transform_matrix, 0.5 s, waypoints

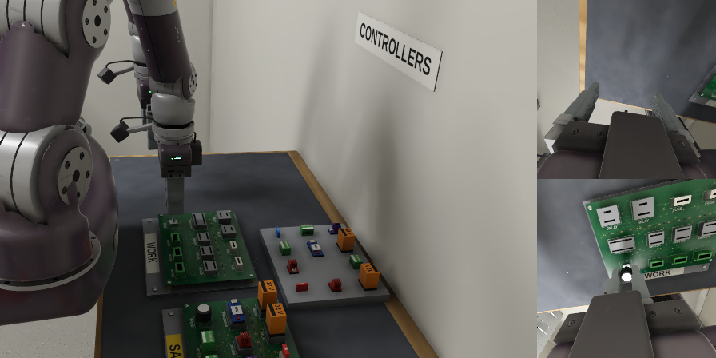R 255 114 59, 0 -1 -100, -7 -100 1, 21. L 245 357 97, 0 0 -100, 0 -100 0, 94. Base. Camera 126 -764 540, 29 85 -43, 95 -29 7
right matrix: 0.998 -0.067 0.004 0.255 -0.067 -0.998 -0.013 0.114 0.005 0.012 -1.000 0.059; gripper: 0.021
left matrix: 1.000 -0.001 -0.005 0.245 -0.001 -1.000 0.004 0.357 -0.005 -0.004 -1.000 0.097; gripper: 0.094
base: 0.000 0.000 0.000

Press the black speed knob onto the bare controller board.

right matrix: 0.994 -0.105 0.002 0.254 -0.105 -0.994 -0.009 0.114 0.003 0.009 -1.000 0.058; gripper: 0.000
left matrix: 1.000 -0.001 -0.004 0.245 -0.001 -1.000 0.005 0.357 -0.004 -0.005 -1.000 0.097
